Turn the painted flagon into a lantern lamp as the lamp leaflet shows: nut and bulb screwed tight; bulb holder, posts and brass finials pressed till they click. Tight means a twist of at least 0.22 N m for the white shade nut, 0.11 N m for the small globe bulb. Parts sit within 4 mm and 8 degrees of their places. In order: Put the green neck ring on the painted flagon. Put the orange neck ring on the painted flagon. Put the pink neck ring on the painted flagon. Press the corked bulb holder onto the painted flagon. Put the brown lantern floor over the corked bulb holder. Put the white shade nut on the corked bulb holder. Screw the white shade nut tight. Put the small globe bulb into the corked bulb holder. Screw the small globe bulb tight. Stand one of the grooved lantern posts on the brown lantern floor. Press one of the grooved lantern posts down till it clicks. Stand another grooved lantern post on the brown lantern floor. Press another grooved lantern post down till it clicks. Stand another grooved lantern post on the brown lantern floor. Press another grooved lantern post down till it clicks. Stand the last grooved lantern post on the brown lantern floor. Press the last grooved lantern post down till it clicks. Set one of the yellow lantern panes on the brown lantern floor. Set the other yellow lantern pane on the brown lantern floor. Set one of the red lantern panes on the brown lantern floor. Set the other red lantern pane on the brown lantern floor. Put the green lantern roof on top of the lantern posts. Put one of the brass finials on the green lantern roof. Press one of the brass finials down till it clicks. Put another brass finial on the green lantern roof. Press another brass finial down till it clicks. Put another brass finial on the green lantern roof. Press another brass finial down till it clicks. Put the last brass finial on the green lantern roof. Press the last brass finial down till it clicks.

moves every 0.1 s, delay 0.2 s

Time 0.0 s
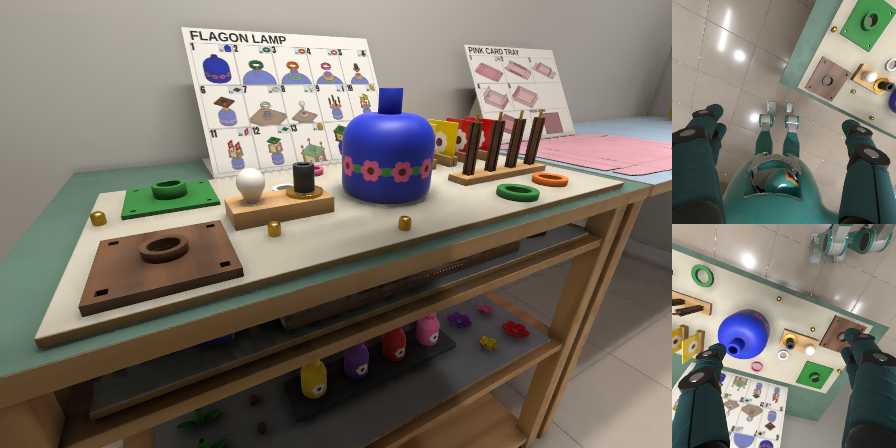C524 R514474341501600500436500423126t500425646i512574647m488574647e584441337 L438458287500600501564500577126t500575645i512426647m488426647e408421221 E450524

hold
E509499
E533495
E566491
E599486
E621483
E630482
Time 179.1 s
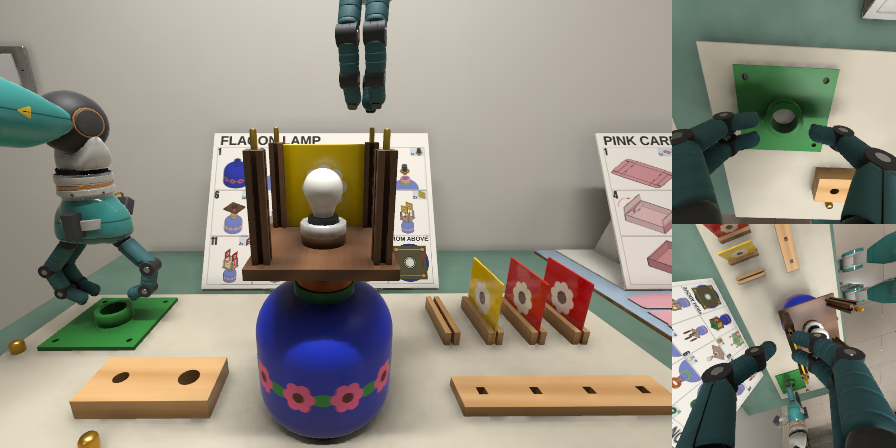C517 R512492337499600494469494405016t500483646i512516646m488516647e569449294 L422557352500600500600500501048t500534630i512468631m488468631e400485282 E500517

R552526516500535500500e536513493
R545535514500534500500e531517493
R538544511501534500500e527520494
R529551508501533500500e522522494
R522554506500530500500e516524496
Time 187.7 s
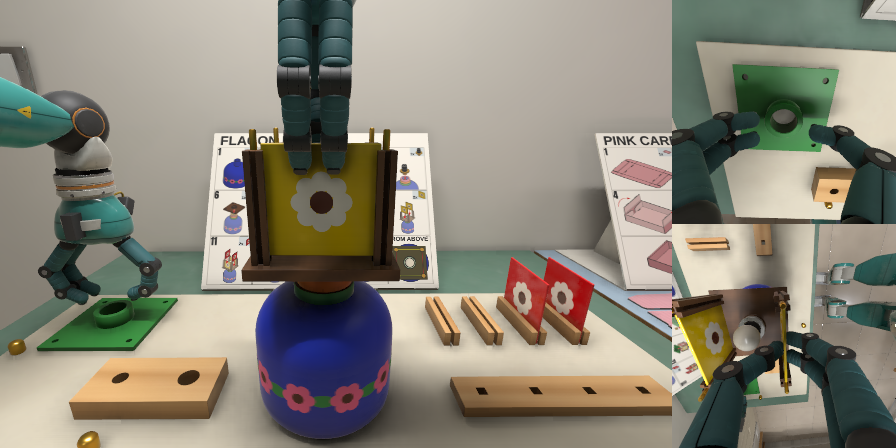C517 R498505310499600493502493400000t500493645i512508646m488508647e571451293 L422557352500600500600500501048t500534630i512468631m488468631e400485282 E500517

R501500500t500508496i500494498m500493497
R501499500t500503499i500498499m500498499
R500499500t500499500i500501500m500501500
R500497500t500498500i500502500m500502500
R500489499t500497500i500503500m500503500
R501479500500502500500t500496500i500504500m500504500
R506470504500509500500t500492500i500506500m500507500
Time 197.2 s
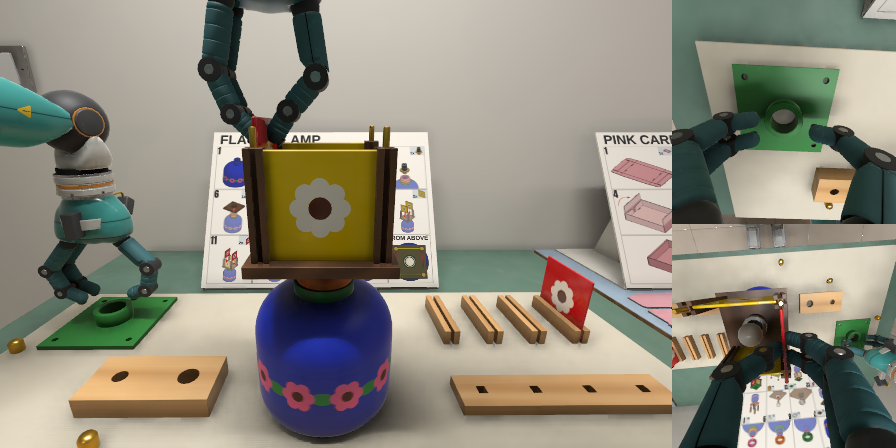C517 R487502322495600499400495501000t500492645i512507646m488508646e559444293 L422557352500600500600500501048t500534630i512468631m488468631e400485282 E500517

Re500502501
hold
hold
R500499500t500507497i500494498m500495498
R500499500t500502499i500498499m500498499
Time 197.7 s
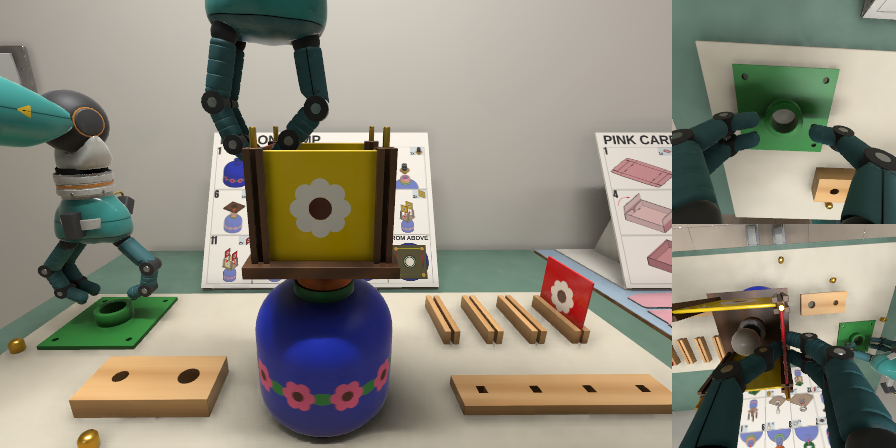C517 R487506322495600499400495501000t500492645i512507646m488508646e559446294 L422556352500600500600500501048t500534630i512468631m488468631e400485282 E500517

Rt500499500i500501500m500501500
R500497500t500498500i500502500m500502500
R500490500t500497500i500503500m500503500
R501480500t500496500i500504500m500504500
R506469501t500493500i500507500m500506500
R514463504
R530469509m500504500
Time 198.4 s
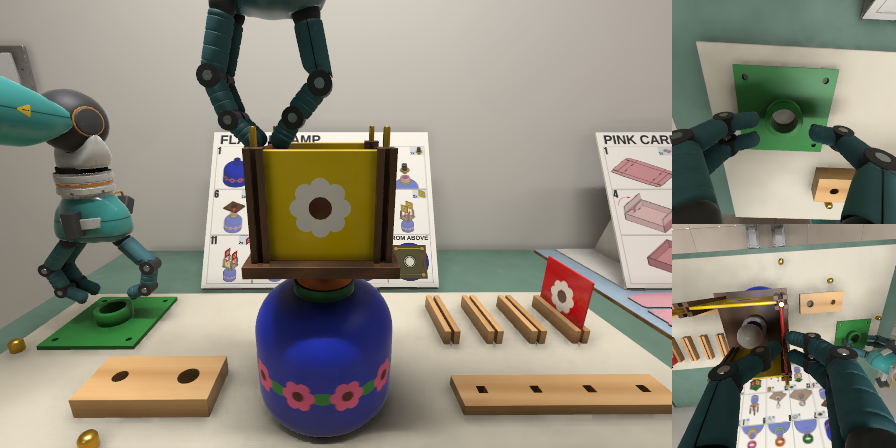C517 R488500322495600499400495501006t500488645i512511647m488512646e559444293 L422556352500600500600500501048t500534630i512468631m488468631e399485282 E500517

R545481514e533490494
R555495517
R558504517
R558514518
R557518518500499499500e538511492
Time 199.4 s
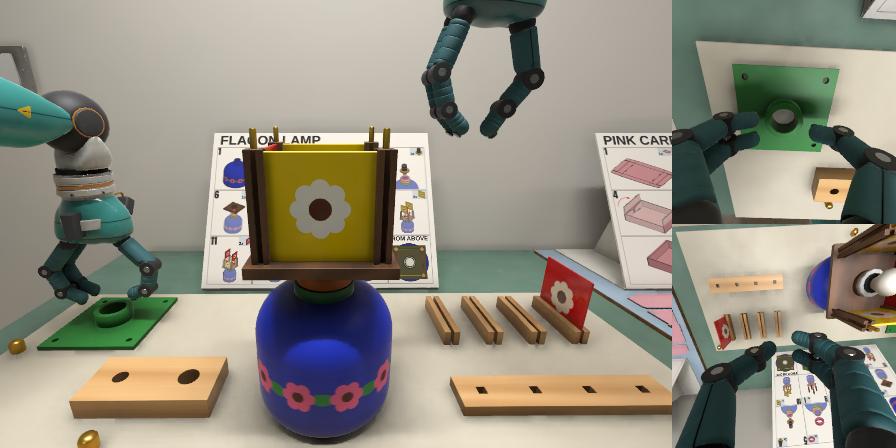C517 R539500338495600499400495500016t500483645i512516647m488516646e593446286 L422557352500600500600500501048t500534630i512468631m488468631e400485282 E500517

R550535515
R548537515
R545540514e511518496
R541544512e508518497
R534544510
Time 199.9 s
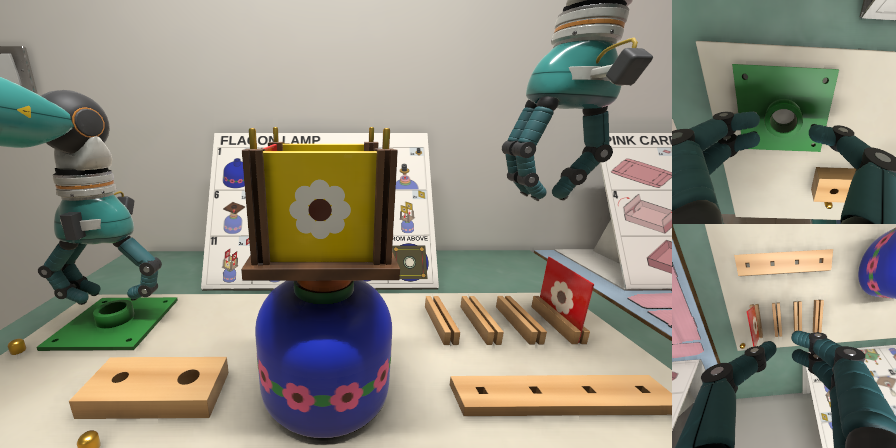C517 R566519346494600499400494500016t500483645i512516647m488516646e605456281 L422557352500600500600500501048t500534630i512468631m488468631e400485282 E500517

R522539507
R511528504
R504515501501499499500
R501505500
hold
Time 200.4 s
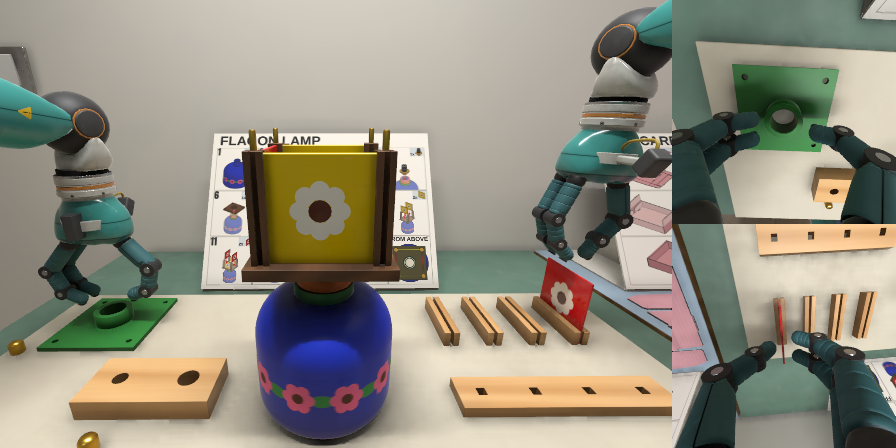C517 R579539350494600499400494500016t500483645i512516647m488516646e608466281 L422557352500600500600500501048t500534630i512468631m488468631e400485282 E500517

hold
hold
R499511502
R499520503
R499521502
R500514501500501500500
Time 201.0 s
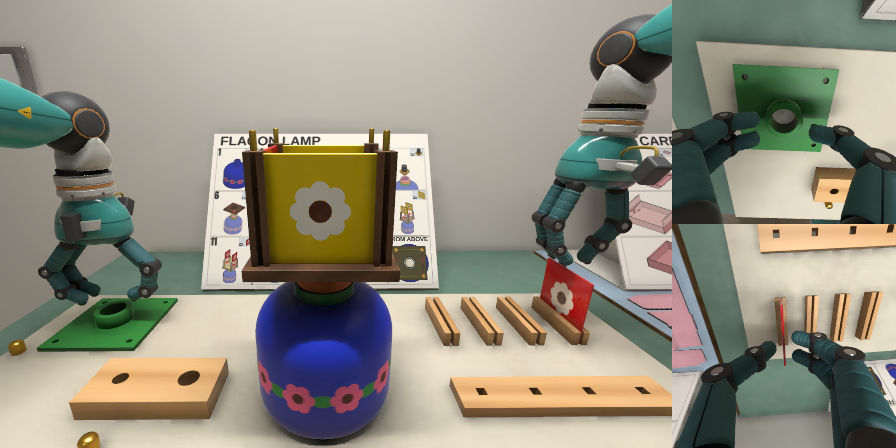C517 R579541350495600500400495499016t500483645i512516647m488516646e607468281 L422557352500600500600500501048t500534630i512468631m488468631e400485282 E500517

R500508500
R500502500500500500500
hold
hold
Rt500504500i500496500m500496500
R500499500t500505500i500495500
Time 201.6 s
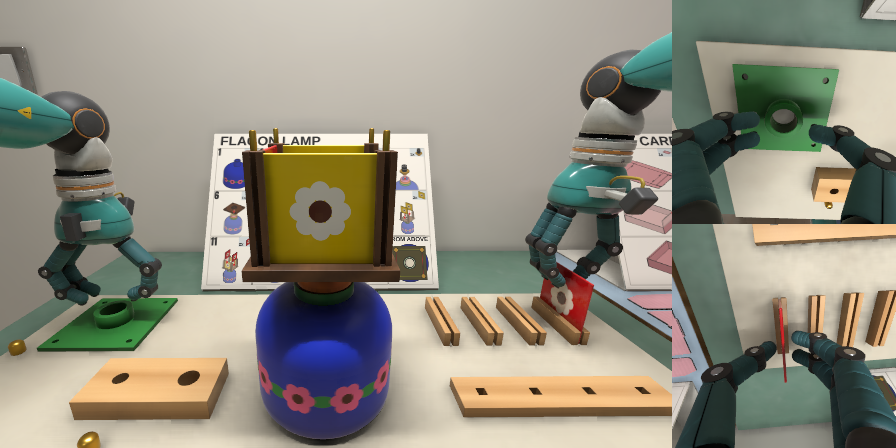C517 R579548350495600500400495500016t500483645i512516647m488516646e606472282 L422557352500600500600500501048t500534630i512468631m488468631e400485282 E500517

Rt500505500i500495500m500496500
R500501500t500505500i500495500m500495500
Rt500505500i500495500m500495500
Rt500505500i500495500m500495500
Rt500505500i500494500m500495500
Rt500499500i500499500m500498500
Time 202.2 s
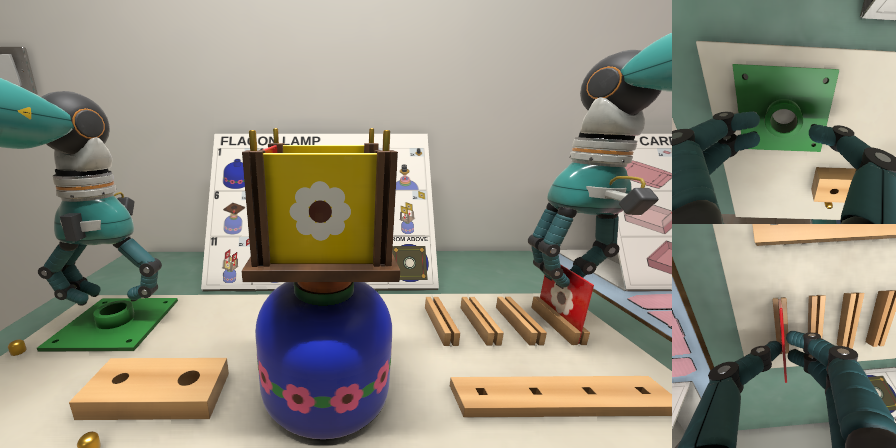C517 R579548350495600500400495500003t500490645i512510647m488510647e606472282 L422557352500600500600500501048t500534630i512468631m488468631e400485282 E500517

Rt500504498i500496498m500497499
Rt500508495i500494496m500495497
Rt500512494i500492496m500493496
R500499500
R500492500m500493497
R500484500
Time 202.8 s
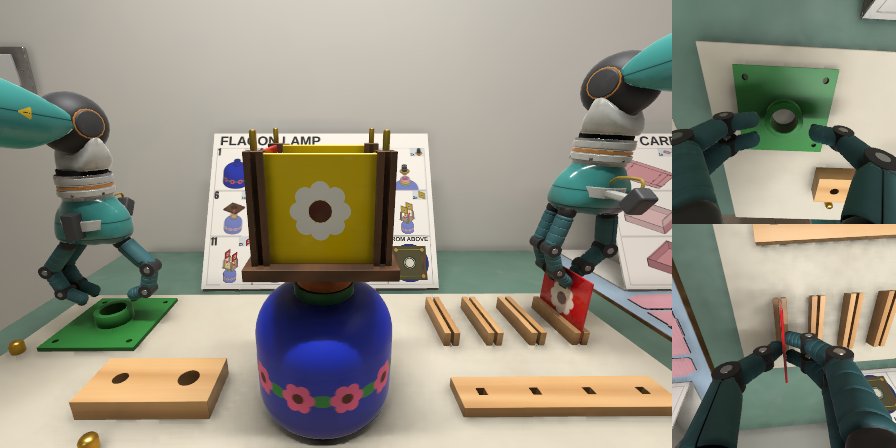C517 R579548350495600500400495500000t500492645i512507646m488508646e606472282 L422557352500600500600500501048t500534630i512468631m488468631e400485282 E500517

R499477499e502485499
R495471498
R484461494
R473454488
R464452485
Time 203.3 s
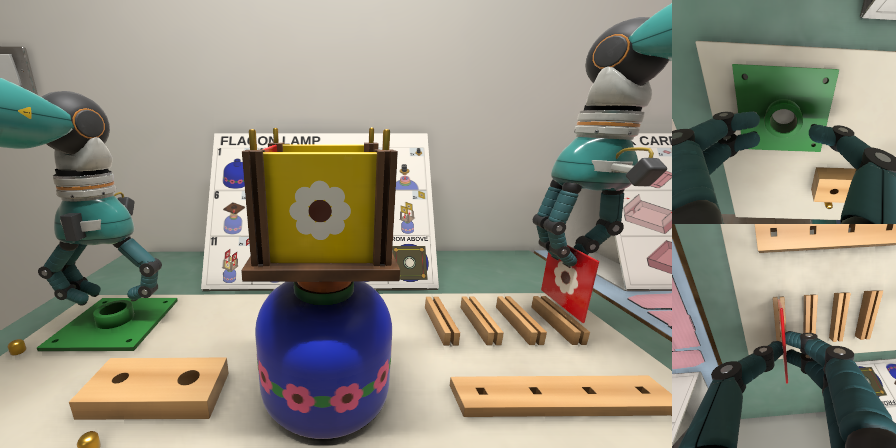C517 R578538350495600500400495500000t500492645i512507646m488508646e607466281 L422557352500600500600500501048t500534630i512468631m488468631e400485282 E500517

R459454483e494475500
R456457482e490476502
R455459481499500501500e487478504
R453459481
R453461480
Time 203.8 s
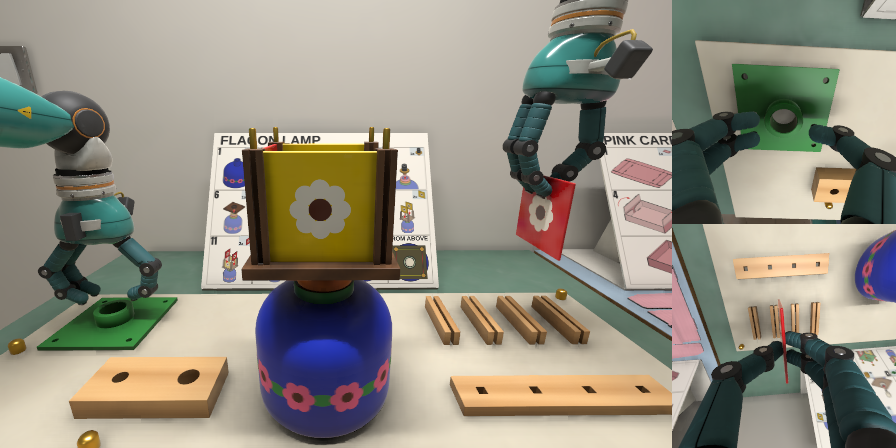C517 R559514342495600500400495500000t500492645i512507646m488508646e605453281 L422557352500600500600500501048t500534630i512468631m488468631e400485282 E500517

R452461480
R452463480
R451464479e469478507
R451465479e469477504
R455470481
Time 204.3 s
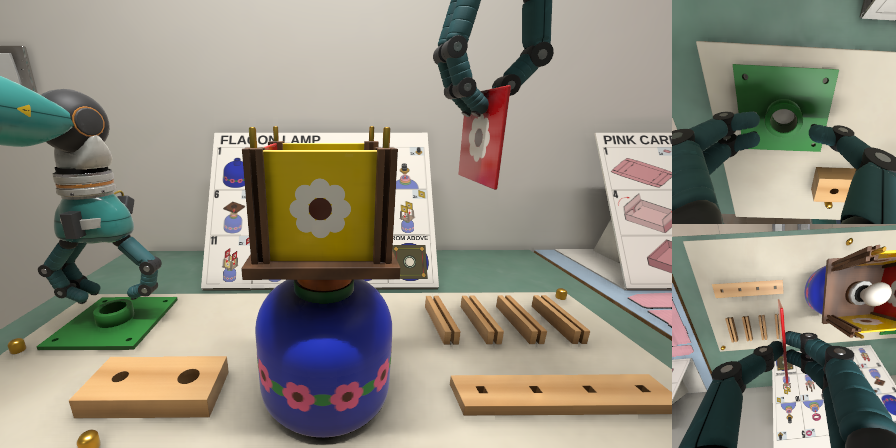C517 R534492331495600500400495500000t500492645i512507646m488508646e594443284 L422556352500600500600500501048t500534630i512468631m488468631e400485282 E500517

R461478484
R474488489500501500500
R486497494
R494501498
hold
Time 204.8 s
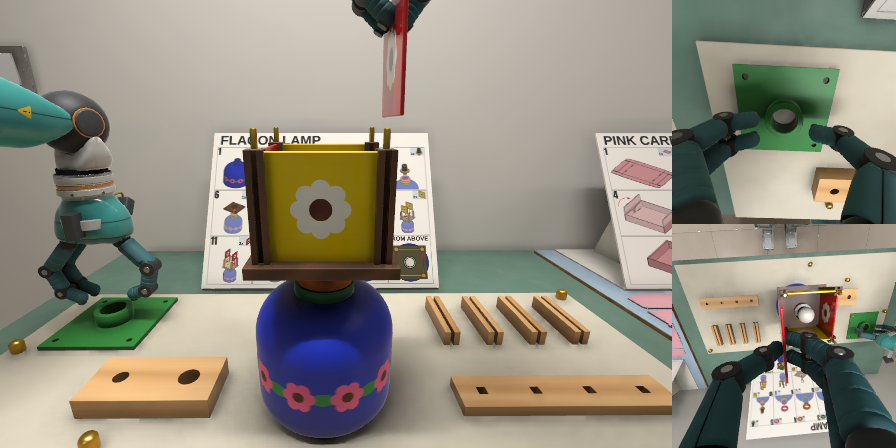C517 R512479322495600500400495500000t500492645i512507646m488508646e579434286 L422557352500600500600500501048t500534630i512468631m488468631e400485282 E500517

hold
hold
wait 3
R500503500499499501500
R500507500498499501500
R500511500
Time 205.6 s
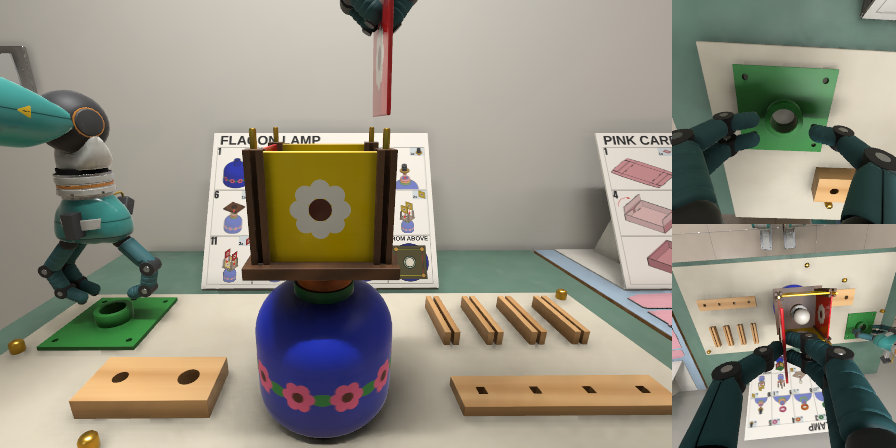C517 R511479322495600500400495501000t500492645i512507646m488508646e578434287 L422557352500600500600500501048t500534630i512468631m488468631e400485282 E500517

R500513500
R500512500
R500511499
R500509499
R500506499
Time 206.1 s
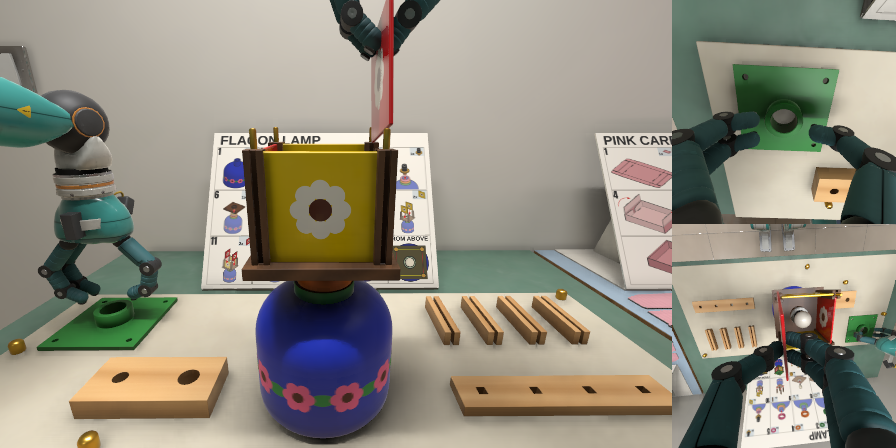C517 R511484322494600498400494500000t500493644i512507646m488508646e579437288 L422557352500600500600500501048t500534630i512468631m488468631e400485282 E500517

hold
R500502499t500509497i500492497m500492497
hold
hold
R500496499e499495498
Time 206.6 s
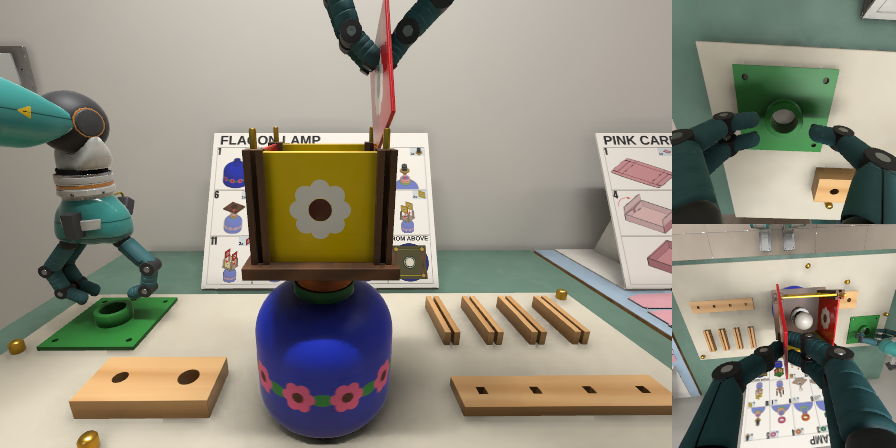C517 R510486322494600498400494500000t500493644i512507646m488508646e579438288 L422557352500600500600500501048t500534630i512468631m488468631e400485282 E500517

R500491499
R500489499
R500491500
R500493500
R500497500
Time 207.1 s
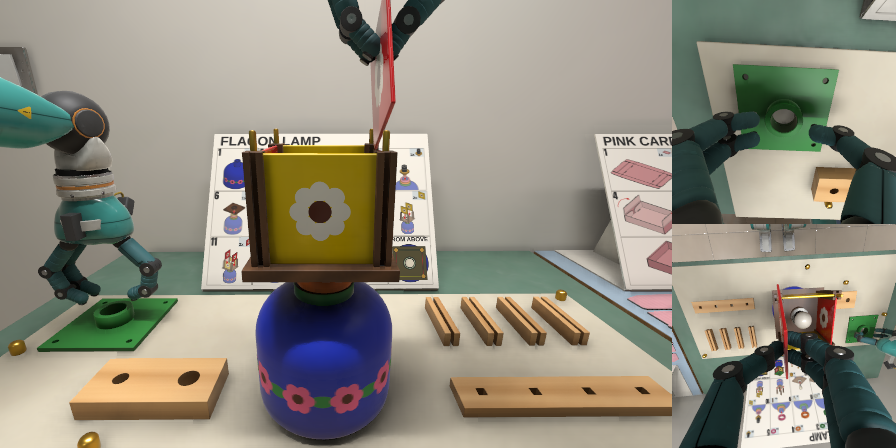C517 R510484321494600498400494500000t500493645i512508647m488508647e579437288 L422557352500600500600500501048t500534630i512468631m488468631e400485282 E500517

hold
hold
hold
R501502504504500501500i500491496m500491496
R502503508507499503500
R502504507506499503500
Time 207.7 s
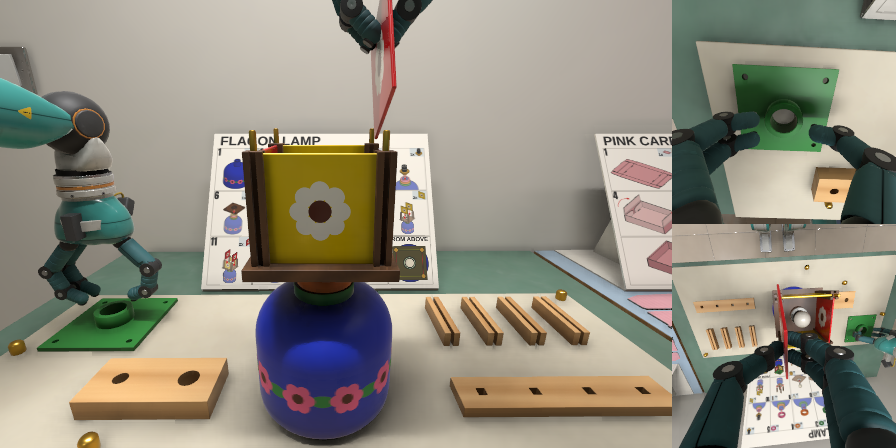C517 R510482322494600499400494500000t500493645i512508647m488508647e579436287 L422557352500600500600500501048t500534630i512468631m488468631e400485282 E500517

R501506505504500502500
R500508503
R500508501501500500500
R500507500
R500505500
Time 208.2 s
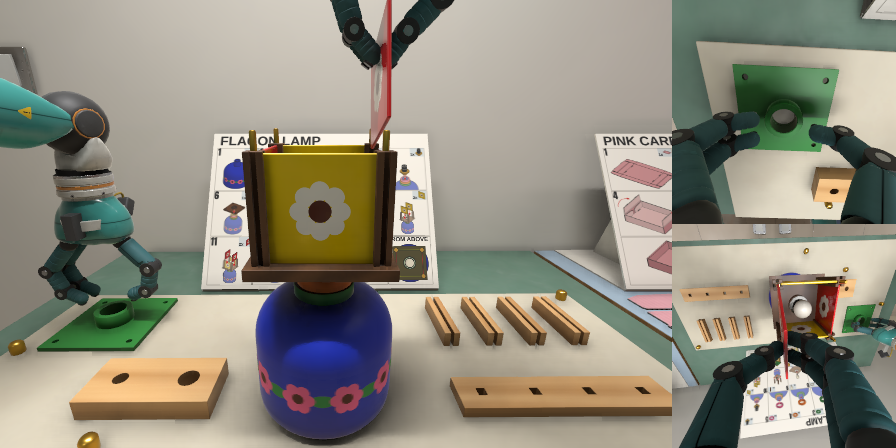C517 R511485325490599507400490499000t500493645i512508647m488508647e582437287 L422557352500600500600500501048t500534630i512468631m488468631e400485282 E500517

hold
hold
hold
R500514499
R499528499e503510503
